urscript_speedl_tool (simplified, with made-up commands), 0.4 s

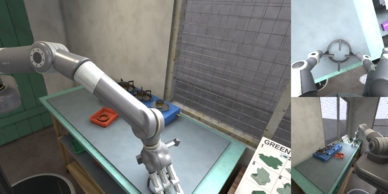R 83 589 440, 22 97 7, 34 -1 -94, 105, tips 0 -65 176, 30 124 157, 0 63 178, -30 122 159. Base. Camera 1515, 2 48 88, 100 -5 0

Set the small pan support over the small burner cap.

speedl(in_tool([-0.001, 0.001, 0.002, 0.01, 0.02, 0.00]), a=5)
rq_move(90)
set_thumb([0.000, 0.013, 0.001])
set_index([0.000, 0.000, 0.000])
set_middle([0.000, -0.013, 0.000])
set_ring([0.000, -0.003, 0.002])
set_base([0.000, 0.000, 0.000])
